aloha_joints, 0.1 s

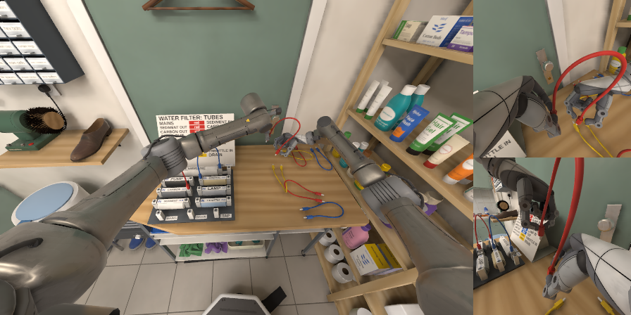R joints 51 35 -28 60 102 -66 -20, 758 -171 1002, -27 58 -77, 77 61 19, 10, tips 17 32 122, 19 68 124, 7 47 80, -11 43 71. L joints 71 16 -57 74 45 -68 70, 772 -112 1081, -9 -32 -94, -99 8 7, 1, tips 18 -38 122, 19 -62 123, 7 -48 68, -11 -47 60. Torso joints 831. Base. Head 3 43. Camera 141 3 1534, 72 5 -69, 6 -100 0
[1.232, 0.277, -0.989, 1.284, 0.790, -1.185, 1.214, 0.01, 0.018, -0.038, 0.122, 0.019, -0.062, 0.123, 0.007, -0.048, 0.068, -0.011, -0.047, 0.060, 0.896, 0.613, -0.490, 1.041, 1.788, -1.154, -0.357, 0.10, 0.017, 0.032, 0.122, 0.019, 0.068, 0.124, 0.007, 0.047, 0.080, -0.011, 0.043, 0.071, 0.831, 0.000, 0.000, 0.000, 0.061, 0.754]

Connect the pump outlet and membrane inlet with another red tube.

[1.232, 0.277, -0.988, 1.284, 0.790, -1.185, 1.214, 0.00, 0.021, -0.065, 0.110, 0.024, -0.037, 0.107, 0.007, -0.048, 0.068, -0.011, -0.046, 0.060, 0.895, 0.614, -0.490, 1.042, 1.788, -1.155, -0.356, 0.04, 0.018, 0.036, 0.122, 0.019, 0.063, 0.124, 0.007, 0.047, 0.079, -0.011, 0.044, 0.071, 0.831, 0.000, 0.000, 0.000, 0.060, 0.754]
